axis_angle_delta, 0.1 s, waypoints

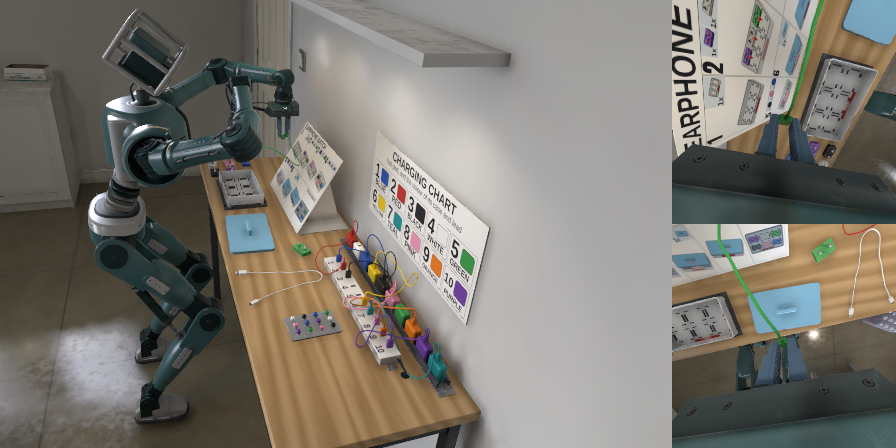R 319 -140 292, 3 -5 -100, 1 -100 5, 11. L 512 149 243, 0 -1 -100, -100 -1 0, 16. Base. Camera 79 -1689 910, 30 82 -49, 95 -31 6

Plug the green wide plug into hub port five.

right position: 0.0 0.0 0.0; gripper: 0.0
left position: 0.0 0.0 0.0; rotation: 0.80 -0.18 0.57 0.7; gripper: 0.0
base: 0.4 -5.3 0.0
